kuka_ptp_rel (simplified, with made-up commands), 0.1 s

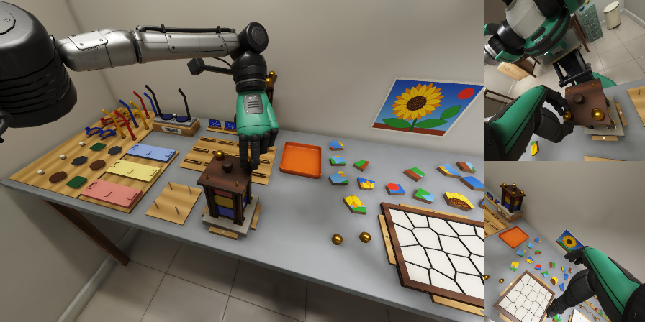R joints 128 80 -67 109 -87 104 -151, 408 -364 418, 1 0 -100, 100 -1 1, 96, tips 15 -12 123, 21 106 124, 4 106 125, -13 107 122, -28 104 102. L joints 118 18 -111 70 144 -101 -118, 472 55 178, 0 0 -100, 97 25 0, 19, tips 18 -29 123, 24 -65 125, 5 -63 124, -10 -43 56, -22 -42 51. Torso joints 207. Base. Head 9 33. Camera 162 13 461, 72 13 -68, 15 -99 -3

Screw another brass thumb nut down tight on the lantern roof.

R: PTP_REL {A1 -0.06, A2 0.10, A3 -0.03, A4 0.14, A5 0.02, A6 -0.07, A7 0.03}
L: PTP_REL {A1 -1.01, A2 4.77, A3 2.34, A4 4.58, A5 -1.74, A6 6.39, A7 10.73}
L: GRIP(21.5)
L: SET_thumb({thumb_x -1.0, thumb_y 0.1, thumb_z 0.5})
L: SET_index({index_x 0.0, index_y -1.9, index_z 0.0})
L: SET_middle({middle_x 1.0, middle_y 0.0, middle_z 1.0})
L: SET_ring({ring_x 0.0, ring_y -1.0, ring_z 2.0})
L: SET_little({little_x 0.0, little_y 0.0, little_z 1.0})
